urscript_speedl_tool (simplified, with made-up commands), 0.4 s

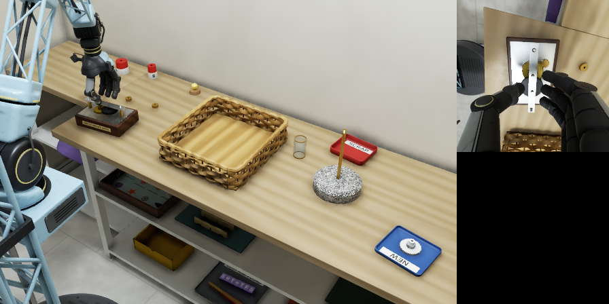R -482 963 1634, 1 100 4, 45 -4 89, 31, tips 0 -28 176, 30 26 178, 0 26 178, -30 26 178. Base. Camera 1887, -1 60 80, 100 2 0

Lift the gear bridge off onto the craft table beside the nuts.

speedl(in_tool([0.001, 0.000, 0.043, 0.00, 0.00, 0.00]), a=5)
rq_move(221)
set_thumb([0.000, 0.015, 0.002])
set_index([0.000, -0.013, 0.001])
set_middle([0.000, -0.015, 0.001])
set_ring([0.000, -0.012, -0.002])
set_base([0.000, 0.000, 0.000])
